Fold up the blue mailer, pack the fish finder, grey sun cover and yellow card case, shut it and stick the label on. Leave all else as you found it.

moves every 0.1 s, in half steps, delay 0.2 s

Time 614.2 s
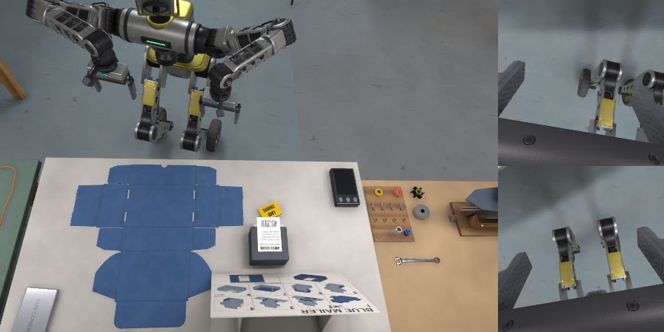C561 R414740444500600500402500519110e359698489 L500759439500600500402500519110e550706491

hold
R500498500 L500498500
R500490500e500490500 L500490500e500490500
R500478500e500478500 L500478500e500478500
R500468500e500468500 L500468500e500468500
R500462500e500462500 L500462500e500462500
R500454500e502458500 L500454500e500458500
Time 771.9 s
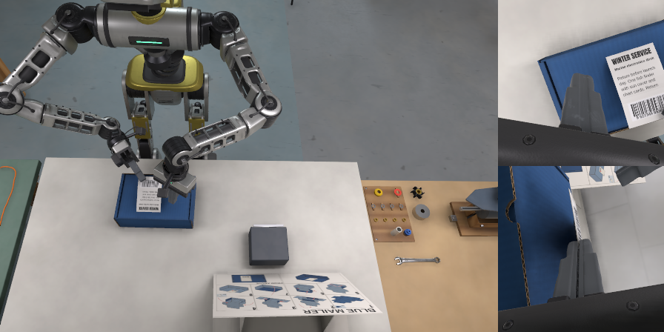C561 R442763375561516422500402479000e347717414 L467750353487597477413500549000e532704407

R502512504 L436542508e448514486
L450546506
L472548503
L490548500
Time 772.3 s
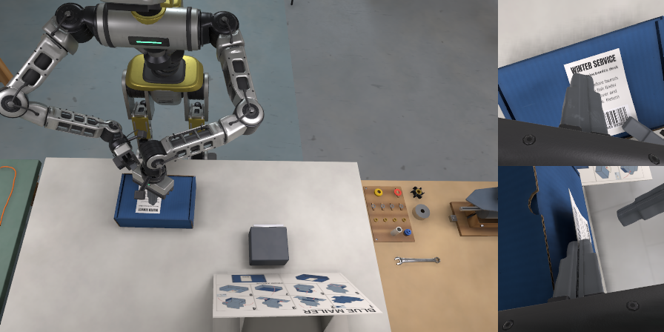C561 R442768375560516422500402479000e348720414 L451759355488597477413500549000e520708404

R500500500 L498536500
L500522500
L502516500
L502516500
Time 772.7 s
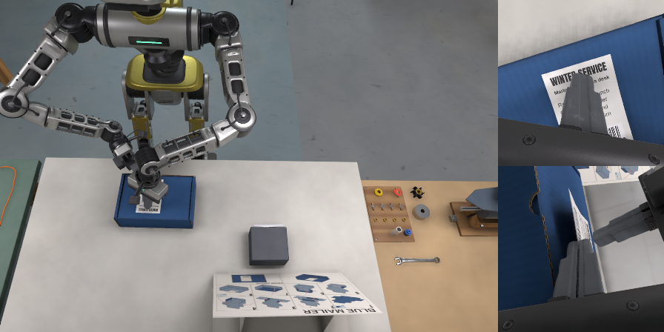C561 R442768375560516422500402479000e349720414 L447769355488597477413500549000e516713404

L500512500
hold
hold
hold
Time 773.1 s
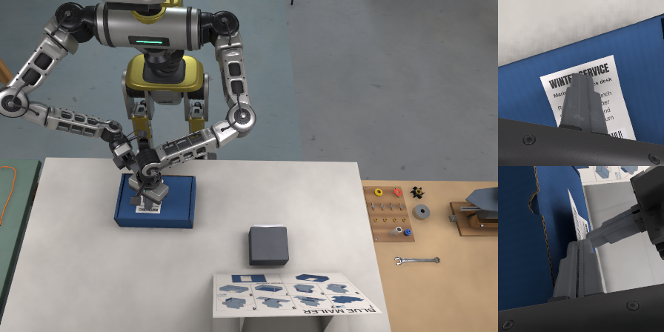C561 R442768375560516422500402479000e349720414 L447771355487596477413500549000e516714404

R500500500500500500512
R500496500e502492494
R498492500
R498494498
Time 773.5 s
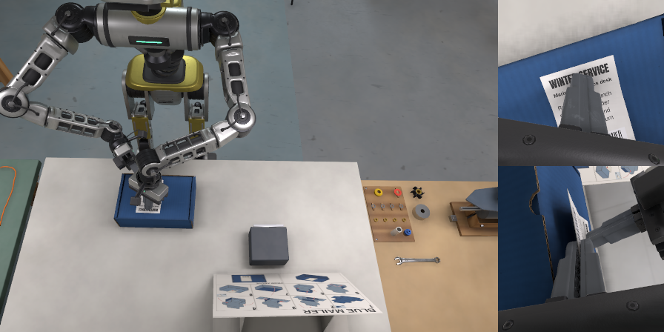C561 R442768375560516422500402480012e349720414 L447771355488596477413500549000e516714404

R496498502
R490496512
R483496523
R479496529e475506523
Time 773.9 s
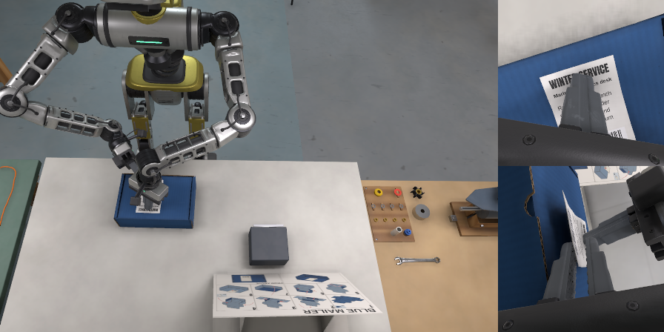C561 R442767376560516422500402480012e348718413 L447771355488596477413500549000e516714404

R477494527e467510533 L502508502
R469490525 L501494516
R459484521 L501482532
R446478514500498500500e442474552 L501484542
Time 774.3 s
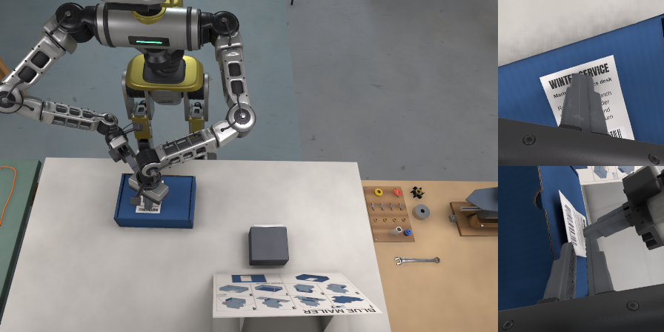C561 R437766382560516422500402479012e343719419 L447771355487596477413500549000e516714404

R436474508500496500500e432466568 L499502546
R432472506e438458568 L499518532
R436474504500498500500e450456562 L500524512
R462486501 L500516500
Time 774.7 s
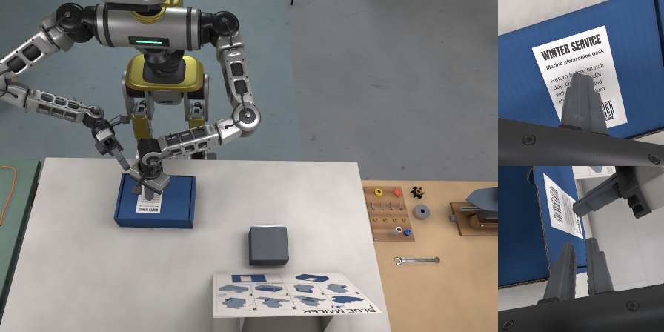C561 R425761385561517423500402479012e331714430 L447769364488596477413501549000e520715406

R488496500
L500510500502502500500
hold
hold
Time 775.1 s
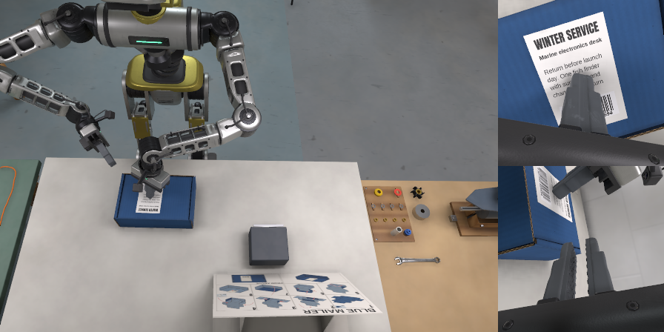C561 R417757386562517423501402479012e324708439 L447771365488596477413500549000e520716406

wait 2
L500506502
R500500498 L502494514
L501482530
L499484542e514492502
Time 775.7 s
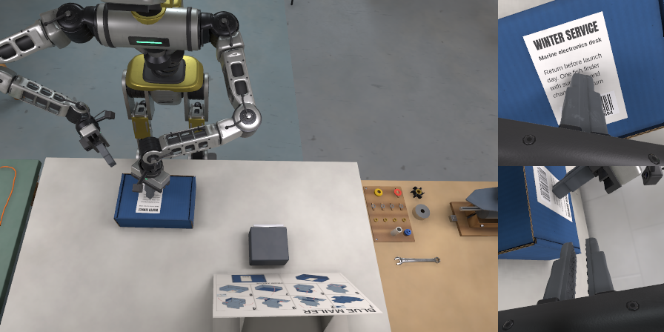C561 R417758386562517423501402479012e324708439 L447771366487597477413500550000e520716406

L499500546e514498504
L501518530
L502524512
L500516502
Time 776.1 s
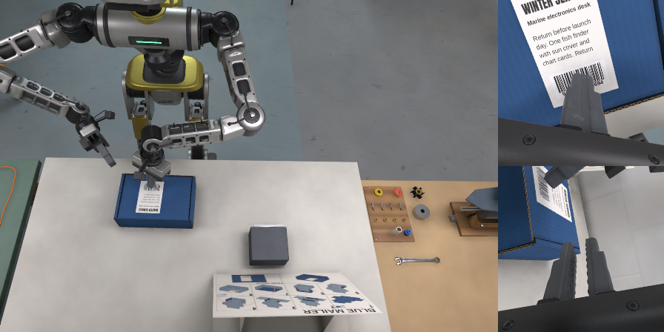C561 R417757386562517423501402479012e324708438 L447769375487597477413500550000e523715407

hold
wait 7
R500500498
R500500496
hold
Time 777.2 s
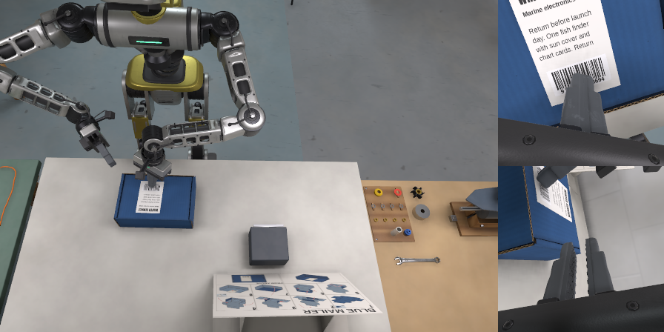C561 R417757386562517423501402479012e324708438 L447771375487597477413500550000e524716407

hold
hold
R452490498500498498540 L508462500500500500540
R402480499500498498540 L524418501500500500540
R384478502500500500540 L560422504500500500540
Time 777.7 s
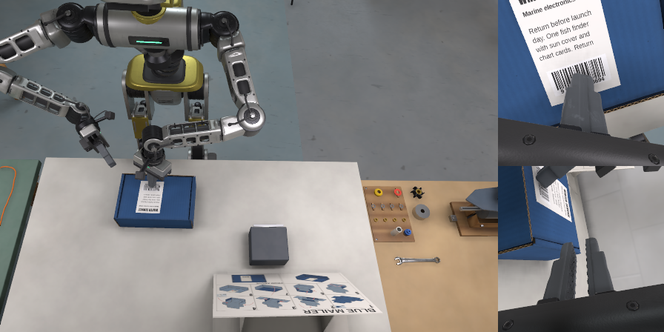C561 R417757385562517423501402479012e324708438 L447771375487597477413500550000e524716407

R396480501500500500512 L598456507502500500521
R438488498 L616476506e600478551
R480498499 L618478508e598474561
R498500500500500500500 L616478508e592476569
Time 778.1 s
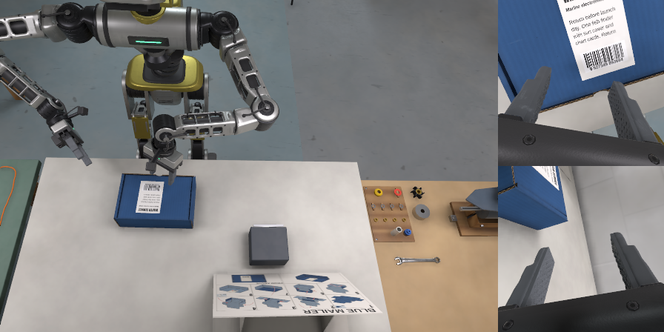C561 R394753385562516423500402479060e316698461 L460757376487597478413500549060e536710411

L616478508e580478573
L616478508e575478581
L608480508
L566488506
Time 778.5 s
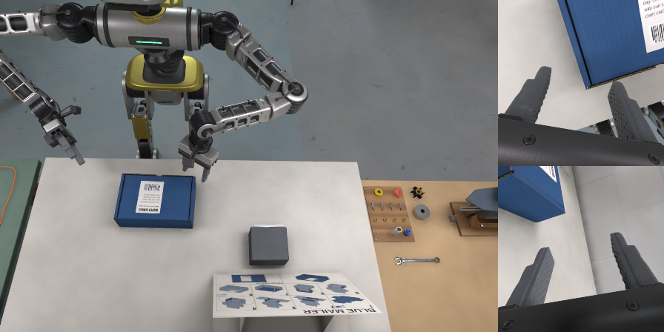C561 R392753385562517424500402479060e316697463 L486752378487597478413500550060e556705426

hold
L500502498
hold
L500500500
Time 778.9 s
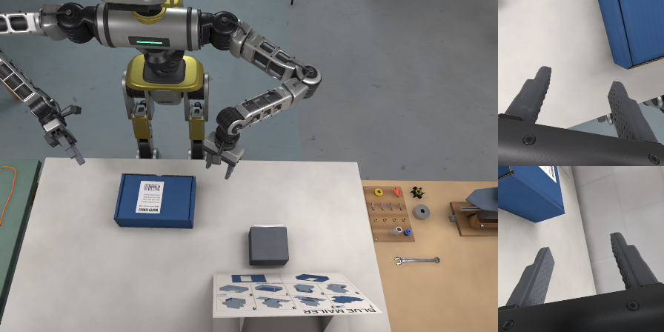C561 R392752385562516423500402479060e316697464 L501749379487597478413500550060e564702436

hold
hold
R502500500
hold
hold
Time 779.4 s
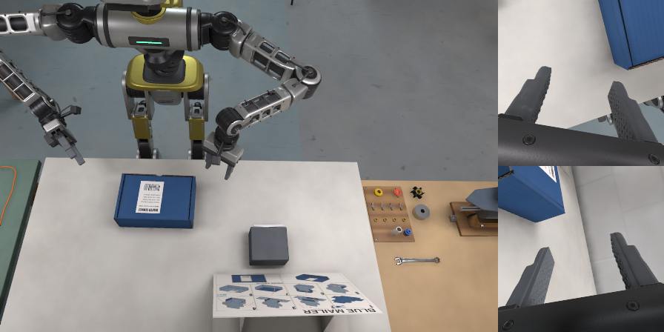C561 R392753385562516423500402479060e316697464 L501749379487597478413500550060e564702436

hold
hold
hold
hold
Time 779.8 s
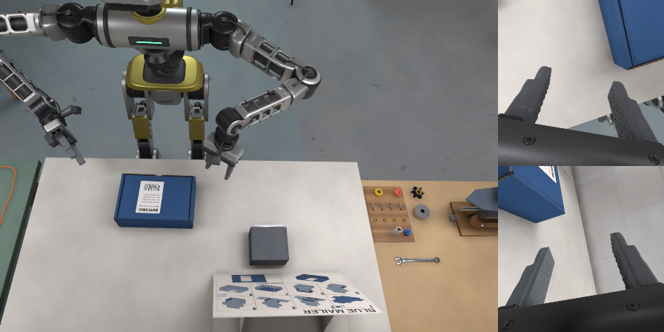C561 R392752385562516424500402479060e316697463 L501749379487597478413500550060e564702436

hold
hold
hold
hold
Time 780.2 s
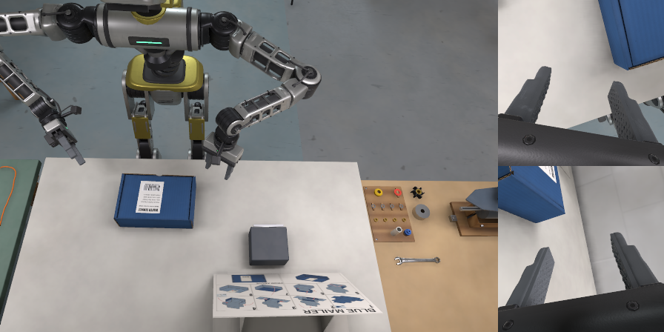C561 R392753385562516424500402479060e316697463 L501749379487597478413500550060e564702436

done
